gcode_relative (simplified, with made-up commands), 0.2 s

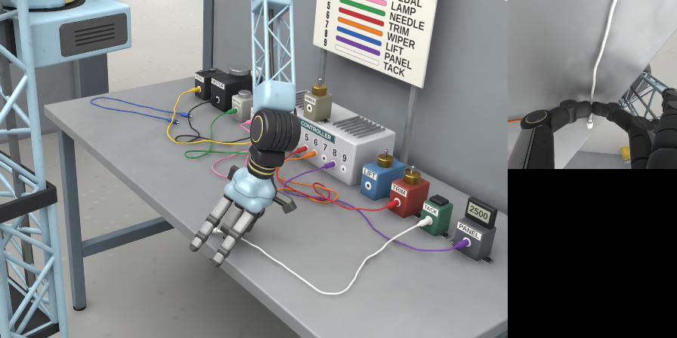R 364 -221 19, -13 23 -96, -97 -21 8, 0, tips 0 -12 158, 30 119 162, 0 7 161, -30 118 163. Camera -595 -1159 866, 65 61 -45, 70 -72 4

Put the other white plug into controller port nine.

G91 G1 X13.2 Y-24.2 Z0.1 A0.0 B0.4 C2.8 S0.0
M100 (thumb) 0.0 -1.9 0.8
M100 (index) 0.0 -6.6 4.8
M100 (middle) 0.0 1.9 0.8
M100 (ring) 0.0 -2.5 1.3
